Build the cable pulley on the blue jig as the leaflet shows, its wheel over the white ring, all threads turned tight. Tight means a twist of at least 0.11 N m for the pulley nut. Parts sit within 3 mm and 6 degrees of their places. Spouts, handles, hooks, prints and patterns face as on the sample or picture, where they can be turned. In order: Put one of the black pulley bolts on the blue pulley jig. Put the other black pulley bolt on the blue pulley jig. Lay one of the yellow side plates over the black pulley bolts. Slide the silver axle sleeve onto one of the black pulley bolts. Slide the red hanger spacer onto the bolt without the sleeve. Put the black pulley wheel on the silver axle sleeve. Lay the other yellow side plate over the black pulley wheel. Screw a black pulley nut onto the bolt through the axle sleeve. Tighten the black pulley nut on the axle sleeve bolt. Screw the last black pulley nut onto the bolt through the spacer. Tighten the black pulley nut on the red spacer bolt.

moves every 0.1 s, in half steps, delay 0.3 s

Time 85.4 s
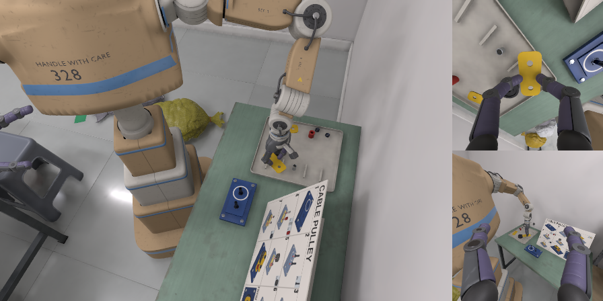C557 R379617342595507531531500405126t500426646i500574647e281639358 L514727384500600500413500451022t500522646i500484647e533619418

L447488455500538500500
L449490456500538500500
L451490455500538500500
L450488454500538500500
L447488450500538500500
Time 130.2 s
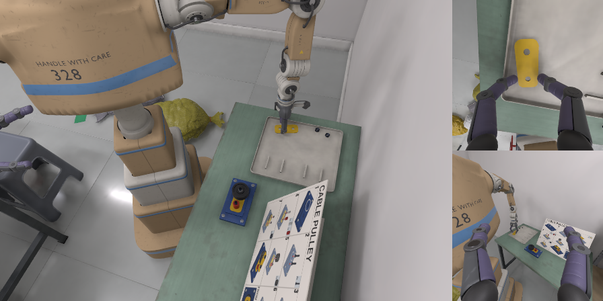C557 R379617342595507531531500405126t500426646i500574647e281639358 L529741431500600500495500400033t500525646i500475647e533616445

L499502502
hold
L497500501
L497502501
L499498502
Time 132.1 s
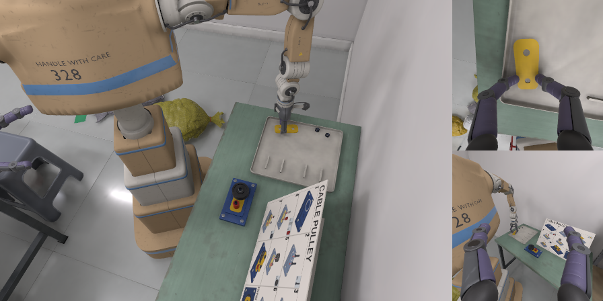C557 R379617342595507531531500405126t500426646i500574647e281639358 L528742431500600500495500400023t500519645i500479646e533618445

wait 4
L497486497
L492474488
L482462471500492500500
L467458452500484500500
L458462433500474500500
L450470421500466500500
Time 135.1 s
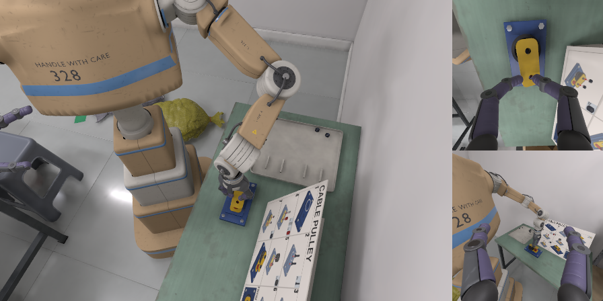C557 R379617342595507531531500405126t500426646i500574647e280640358 L481726351500600501595500468006t500513644i500490643e513637388

Lt500502503i500496504
Lt500500503i500497504
Lt500497501i500502502
Lt500495500i500504500
Lt500494500i500506500
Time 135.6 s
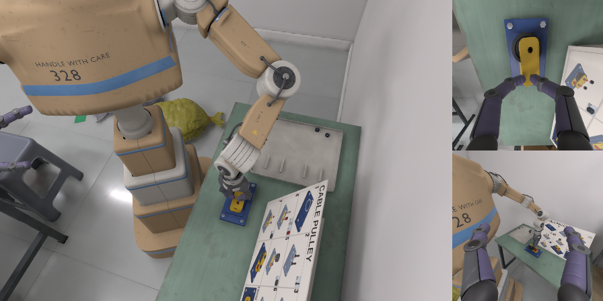C557 R379617342595507531531500405126t500426646i500574647e280639358 L481726351500600500595500468007t500512646i500489646e513637388

Lt500497500i500504500
Lt500497498i500506497
Lt500495497i500509496
Lt500493497i500510496
Lt500496499i500506498
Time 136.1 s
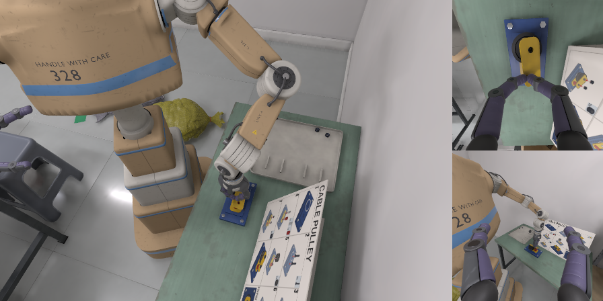C557 R379617342595507531531500405126t500426646i500574647e280639358 L481726351500600500595500468000t500507647i500492647e513637389

Lt500496499
hold
Li500505498
Lt500497498
hold
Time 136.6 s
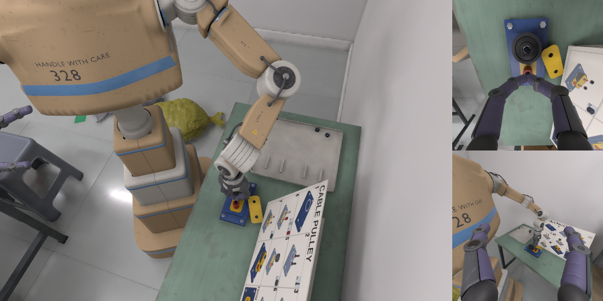C557 R379617342595507531531500405126t500426646i500574647e280639358 L481726351500600500595500468000t500506646i500493647e513637389

L501498503
hold
hold
L504488501i500504498
L506482500t500504501i500497500e505484493
L509484499501508498500t500524503i500477503e503480488
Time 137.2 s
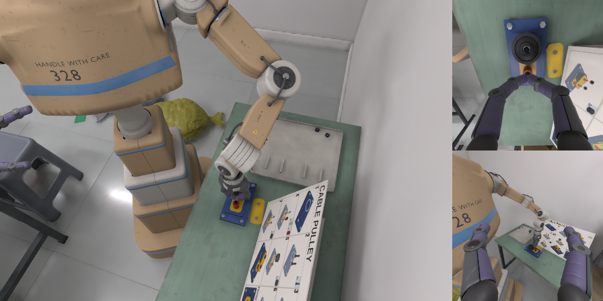C557 R379617342595507531531500405126t500426646i500574647e280639358 L481726351500600500595500468000t500506646i500493647e513637389

L512492498503516499500t500539501i500459501e499482487
L512498498505524498500t500539499i500460499e493484480
L510502497506532496500e490482477
L510504497506536496500t500510498e487480473
L509504499506538496500e485480472
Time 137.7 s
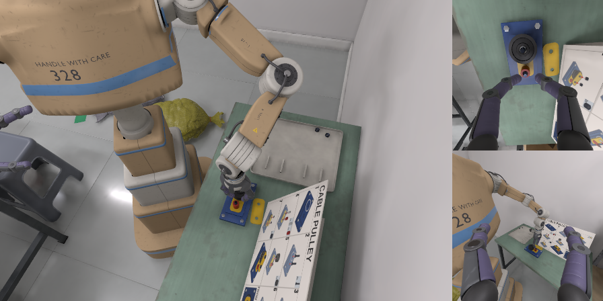C557 R379617342595507531531500405126t500426646i500574647e280639358 L484724351501600502592500461054t500536648i500466649e514633386

L512504498506536496500i500499500e486486477
L512504498507536494500
L511508500507536494500
L512508498505536493500
L512510498505536493500
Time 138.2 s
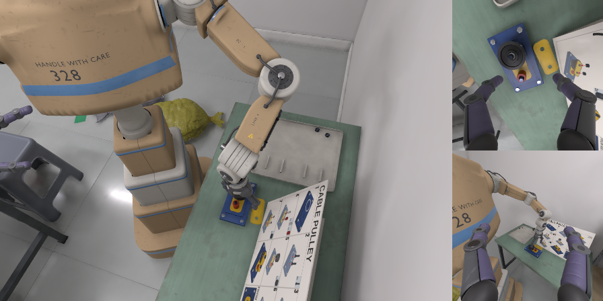C557 R379617342595507531531500405126t500426646i500574647e280640358 L486725350506600506575500434088t500552646i500448647e511629381

L512510498503536493500
L511512500502536494500
L513512499502536494500
L515514500503536493500i500501500
L519520501502536490500
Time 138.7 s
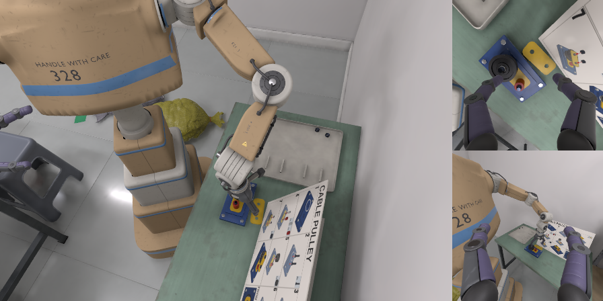C557 R379617342595507531531500405126t500426646i500574647e280639358 L489729349514599508549500413087t500552646i500448647e507630378

L519524501499536491500i500505501
L524528505496538490500i500508503
L526532506494540489500i500512504
L519522501493540491500
L512518498495538491500
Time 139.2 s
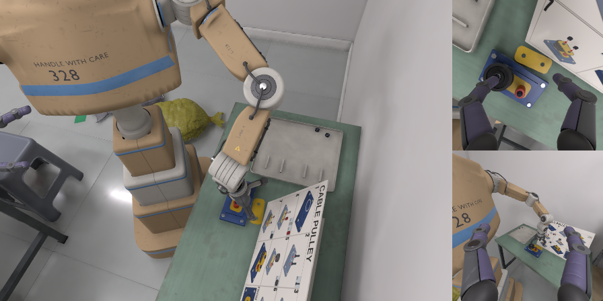C557 R378617342595507531531500405126t500426646i500574647e281640358 L491730348521598508520504402096t500552646i500439644e504630375

L512520498495536491500
L513516499494530493500i500499500
L513512499495520496500
L511506500i500497499
L504500501498504499500
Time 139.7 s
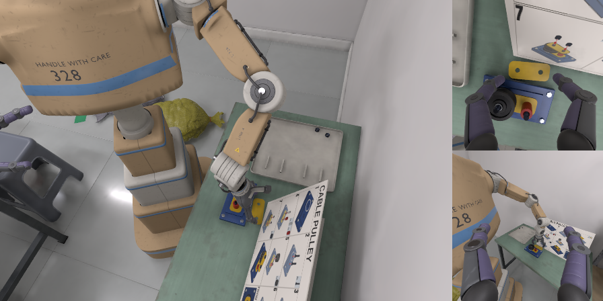C557 R379617342595507531531500405126t500426646i500574647e281640358 L497737347529596497486501401084t500553646i500452647e504632376

hold
L499498502500500500500
hold
hold
hold
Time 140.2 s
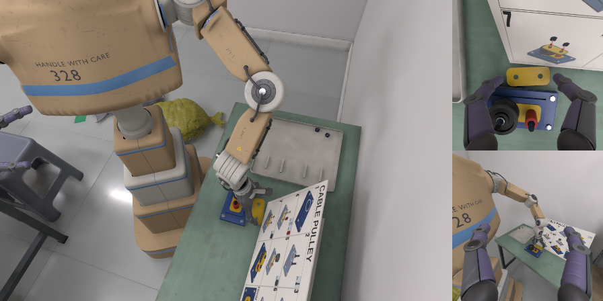C557 R379617342595507531531500405126t500426646i500574647e280639358 L498738347530595493479500402087t500553646i500449646e505632377

hold
L501496503
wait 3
L499500502
L499506502
L499510502
L499510502
L499508502
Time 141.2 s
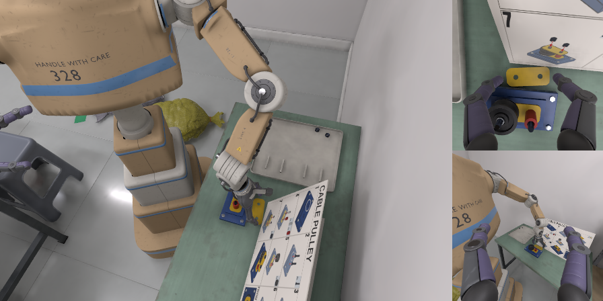C557 R379617342595507531531500405126t500426646i500574647e280639358 L498739347530595494479500402087t500553646i500449646e504632377

L499508502
L499508502
L501506503
L499504502
L499504502
